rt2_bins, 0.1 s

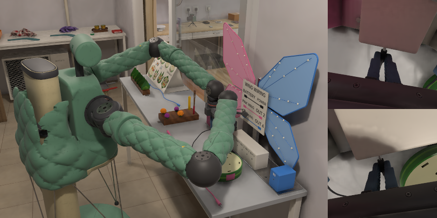R 537 -501 55, 0 0 -100, -31 -95 0, 10. L 581 -372 57, 0 0 -100, -31 -95 0, 11. Base. Camera -517 -1470 859, 53 74 -41, 81 -59 -2

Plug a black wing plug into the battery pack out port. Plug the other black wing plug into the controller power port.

0 130 128 128 128 128 128 255 130 127 128 128 128 128 255 128 128 128
